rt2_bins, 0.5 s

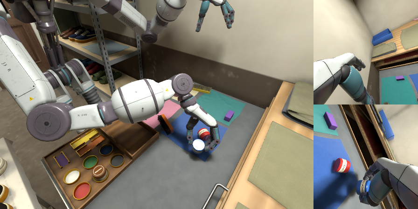R 759 -2 82, 9 -43 -90, 98 19 0, 42, tips 21 25 153, 30 87 155, 6 89 155. L 634 427 420, 17 4 -98, -96 -22 -18, 119, tips 21 14 152, 30 -130 154, 6 -130 154. Base. Camera 804 -412 606, -39 66 -64, 87 50 -2

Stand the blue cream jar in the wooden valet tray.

0 116 90 130 193 140 117 196 128 128 128 128 128 128 128 128 128 128 128 128 128 128 128 0 128 128 128 128 128 128 128 128 128 128 128 128
